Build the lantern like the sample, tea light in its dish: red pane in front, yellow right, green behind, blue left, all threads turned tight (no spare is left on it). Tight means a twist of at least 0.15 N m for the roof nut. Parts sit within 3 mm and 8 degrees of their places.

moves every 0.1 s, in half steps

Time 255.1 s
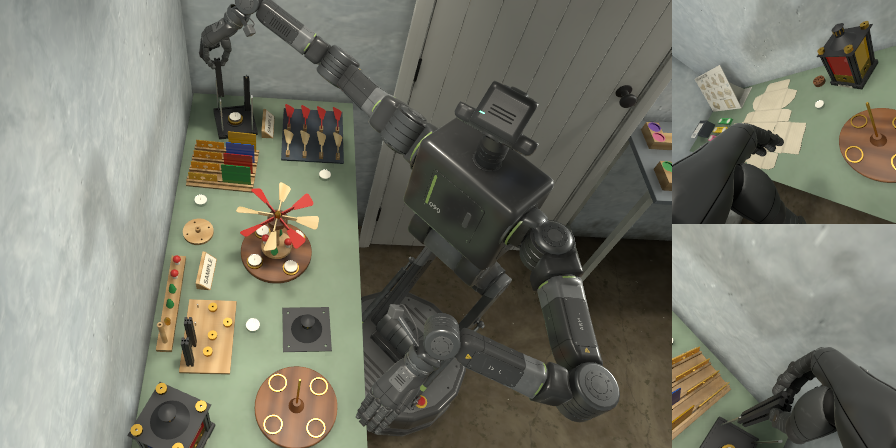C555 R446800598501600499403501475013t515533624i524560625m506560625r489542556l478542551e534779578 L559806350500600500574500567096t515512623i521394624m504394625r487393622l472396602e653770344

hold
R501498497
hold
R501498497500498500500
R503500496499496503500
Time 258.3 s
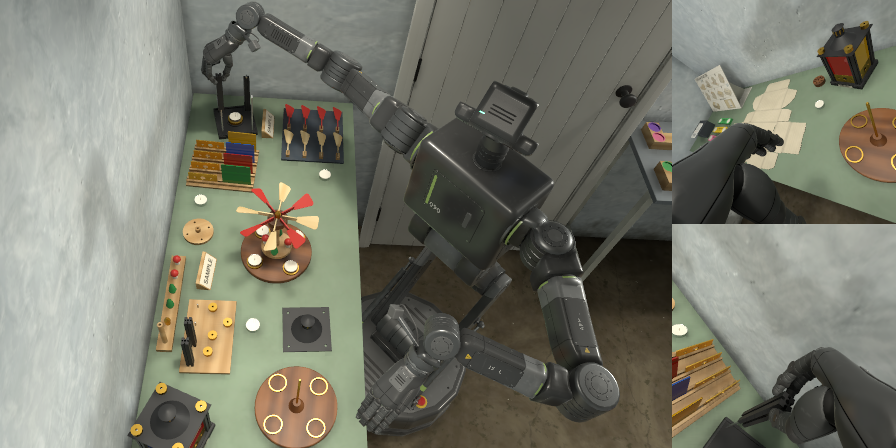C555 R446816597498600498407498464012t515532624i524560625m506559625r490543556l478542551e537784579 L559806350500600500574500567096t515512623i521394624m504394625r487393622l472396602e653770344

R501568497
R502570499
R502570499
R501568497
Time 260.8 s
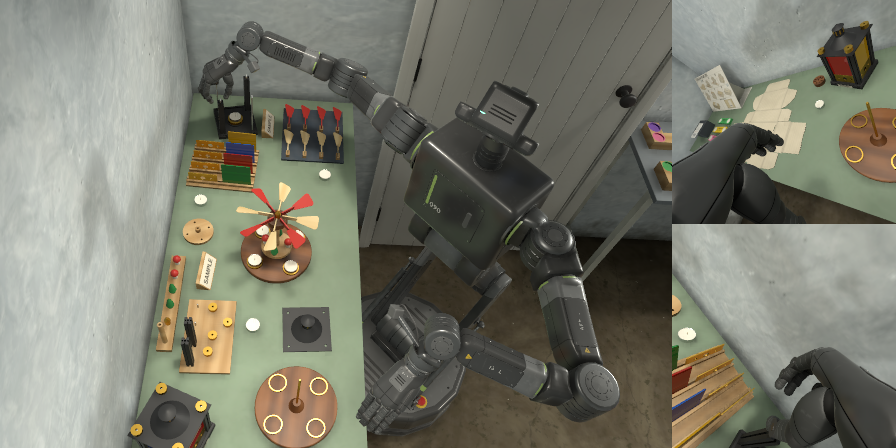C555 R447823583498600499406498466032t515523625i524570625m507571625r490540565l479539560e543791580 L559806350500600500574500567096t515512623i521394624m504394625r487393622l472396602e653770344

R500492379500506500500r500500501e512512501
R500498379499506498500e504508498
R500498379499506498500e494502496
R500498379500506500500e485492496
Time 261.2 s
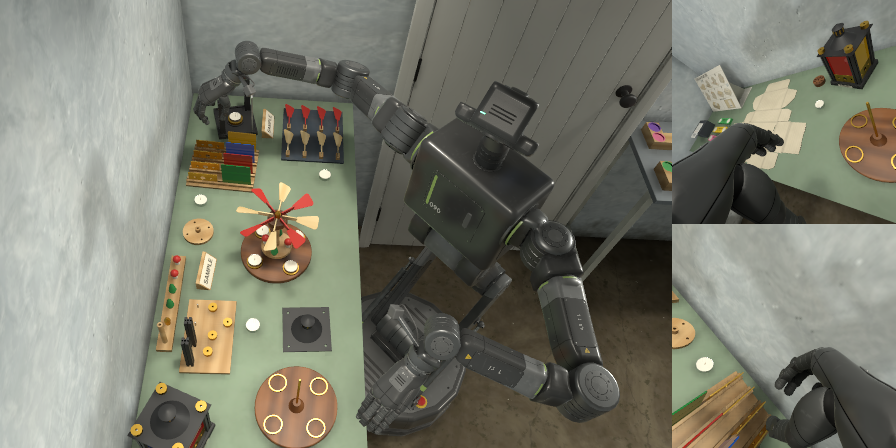C555 R447822560498600499405498470032t515523625i524570625m507571625r490540566l479539560e544792580 L559806350500600500574500567096t515512623i521394624m504394625r487393622l472396602e653770344

R500498379500506500500e479488495
R501500381500508500500e472478494
R501498381497508499500e461474488
R501500381497506499500e454468485
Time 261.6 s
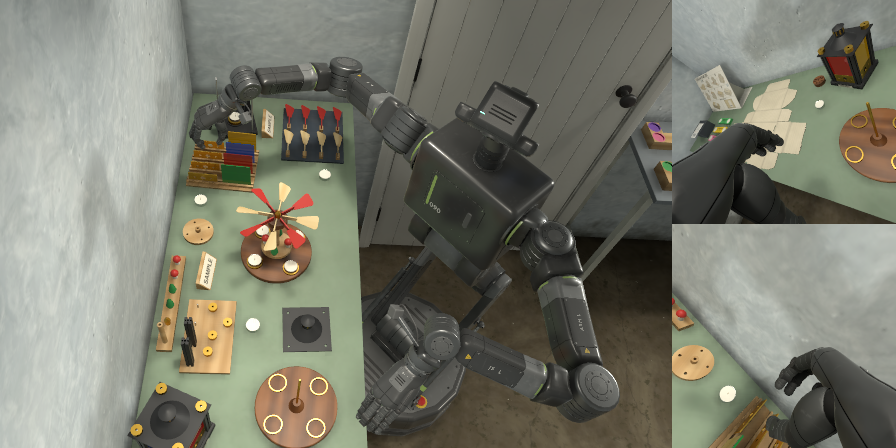C555 R447822536499600499403498475032t515523625i524570625m507571625r490540566l479539560e539788579 L559806350500600500574500567096t515512623i521394624m504394625r487393622l472396602e653770344

R500498379500506500500e445454480
R500498384500506500500e438432475
R502498383500506500500e435426468
R501500381499506498500e428428453
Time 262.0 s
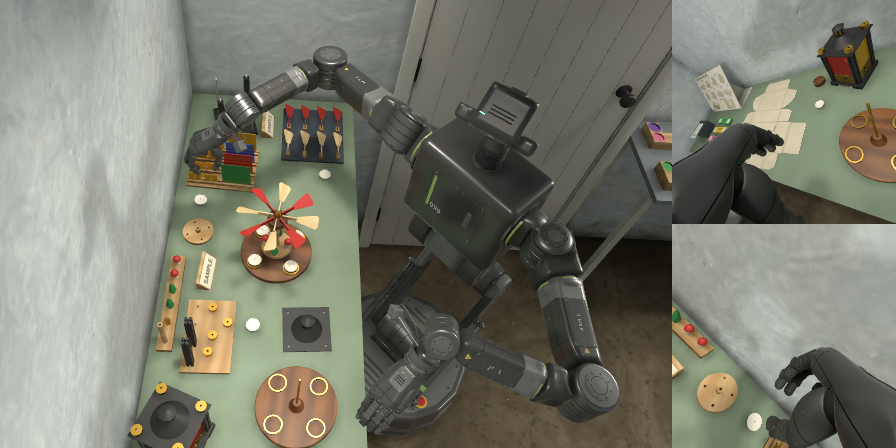C555 R446823512499600500402499479032t515523625i524570625m507571625r490540566l479539560e527776574 L559806350500600500574500567096t515512623i521394624m504394625r487393622l472396602e653770344

R502500378500508500500e425436439
R502500378500508500500e425442430
R503498380500508500500e428450419
R501498381499506498500
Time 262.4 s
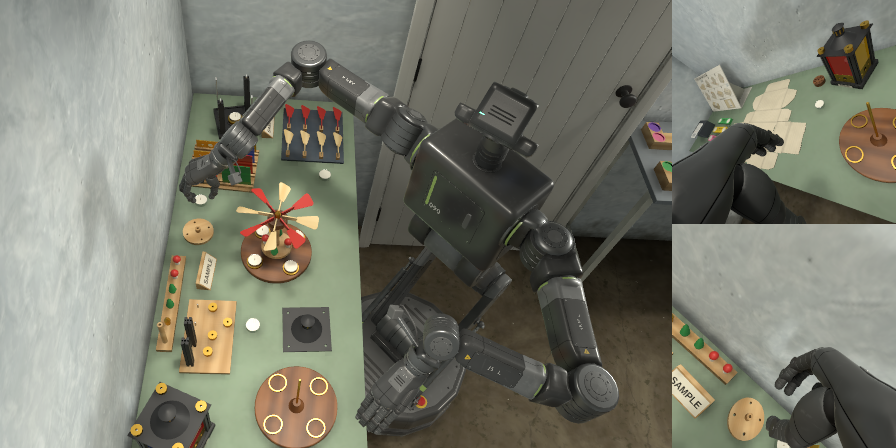C555 R447823488499600500401499484032t515523625i524570625m507571625r490540566l479539560e511764560 L559807350500600500574500567096t515512623i521394624m504394625r487393622l472396602e653770344

R501496381497506499500
R502498383498506501500
R502498383500506500500
R502498383500506500500e460470384
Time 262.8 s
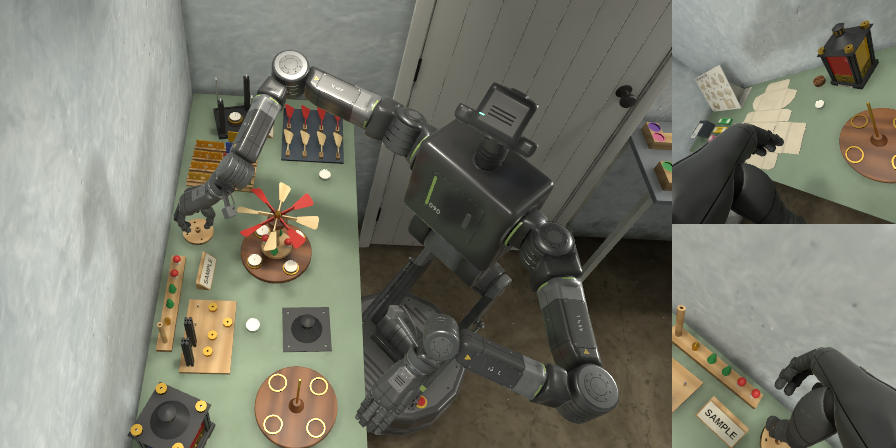C555 R447824467500600500401500487032t515523625i524570625m507571625r490540566l479539560e500757539 L559807350500600500574500567096t515512623i521394624m504394625r487393622l472396602e653770344

R502498383500508500500e468478382
R504498382e476486380
R505500384500506500500
R502498383500506500500
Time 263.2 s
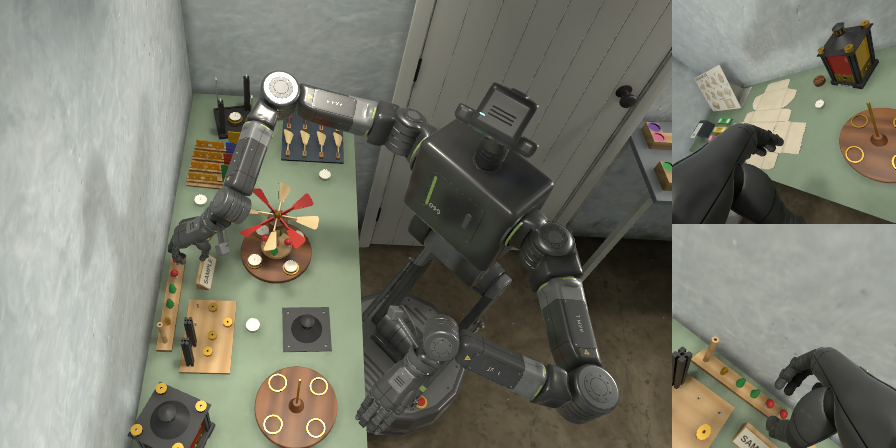C555 R447824439500600500400500492032t515523625i524570625m507571625r490540566l479539560e495753515 L559807350500600500574500567096t515512623i521394624m504394625r487393622l472396602e653770344

R503502385500508500500
R503506385498508501500
R503516394498506501500e516520380
R501526408500506500500
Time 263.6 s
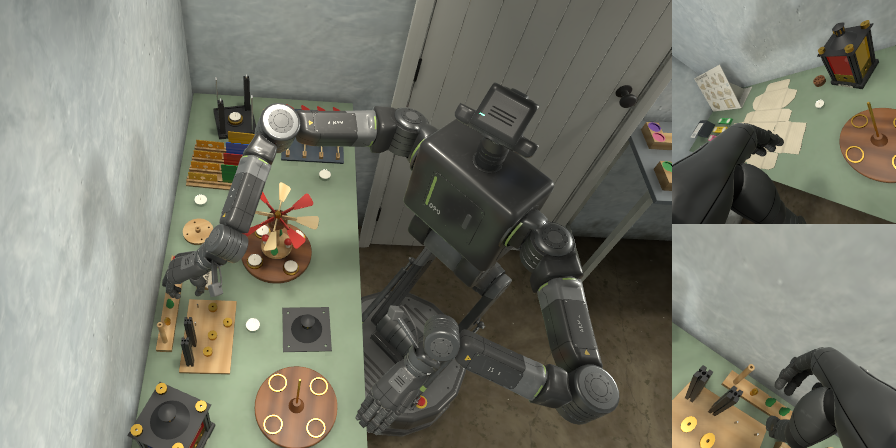C555 R447826416501600500400501498032t515523625i524570625m507571625r490540566l479539560e496756490 L559807350500600500574500567096t515512623i521394624m504394625r487393622l472396602e653770344

R501534435
R501534466
R499524489
hold
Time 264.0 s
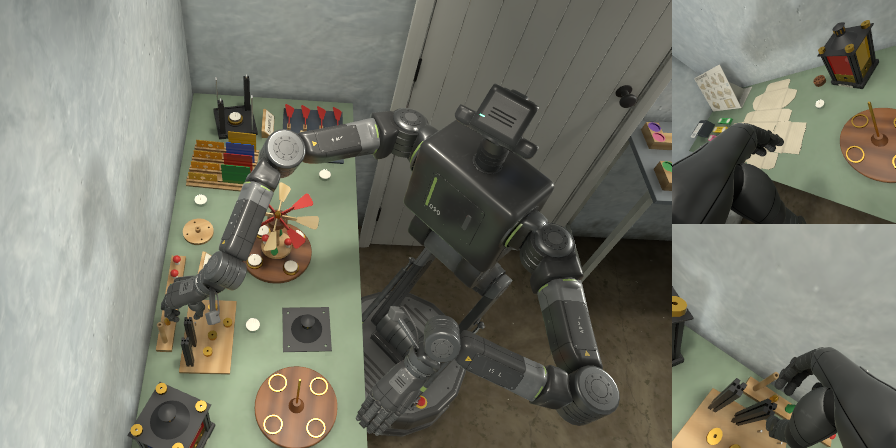C555 R447833407501600501400501499032t515523625i524570625m507571625r490540566l479539560e499762479 L559807350500600500574500567096t515512623i521394624m504394625r487393622l472396602e653770344

hold
hold
hold
hold
hold
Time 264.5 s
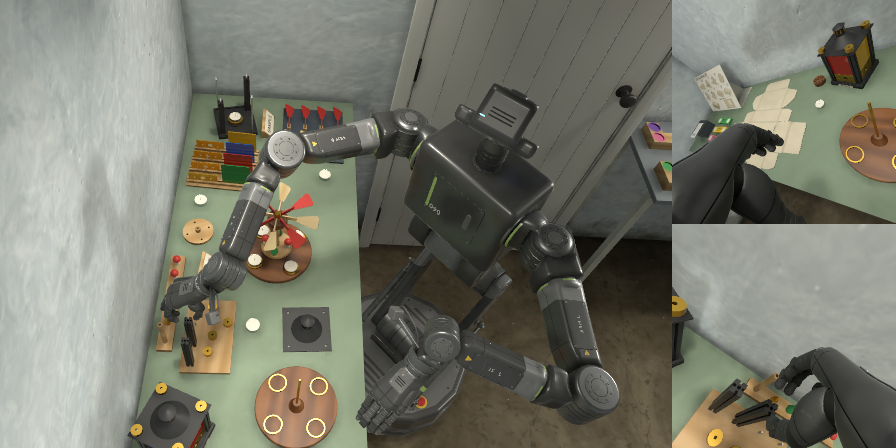C555 R447833407501600500400501499032t515523625i524570625m507571625r490540566l479539560e499762479 L559807350500600500574500567096t515512623i521394624m504394625r487393622l472396602e653770344

R503498505
R501498506
R501498506
hold
